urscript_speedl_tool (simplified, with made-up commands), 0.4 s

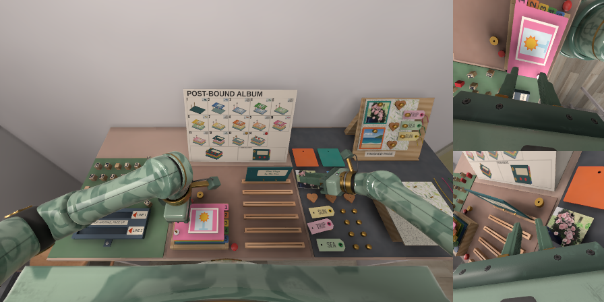R 283 595 311, -61 65 46, 76 30 58, 26. L -112 523 171, -1 100 0, 0 0 -100, 37. Base. Head 0 54. Camera 1472, 0 81 58, 100 0 0

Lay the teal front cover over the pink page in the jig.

right: speedl(in_tool([0.029, -0.002, 0.006, 0.45, 0.15, -0.53]), a=5)
right: rq_move(195)
left: speedl(in_tool([0.000, 0.000, 0.000, 0.00, 0.00, 0.00]), a=5)
left: rq_move(170)
set_base([0.000, 0.000, 0.000])
set_head([0.00, 0.00])
